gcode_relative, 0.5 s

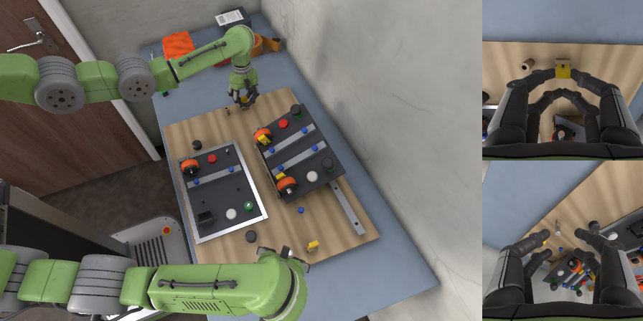R 541 -320 166, 20 24 -95, -75 66 0, 37, tips 18 -26 147, 18 26 147, -18 26 147, -18 -26 146. L 666 250 82, 0 0 -100, 100 -2 0, 17, tips 19 17 145, 18 -17 145, -18 -5 145, -18 5 145. Base. Camera 468 -405 856, 11 48 -87, 93 -35 -8

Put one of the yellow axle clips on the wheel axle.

T1 G91 G1 X0.0 Y0.0 Z0.0 A0.0 B0.0 C0.0 S36.9
T2 G91 G1 X0.2 Y0.3 Z19.8 A0.0 B0.0 C0.0 S2.6
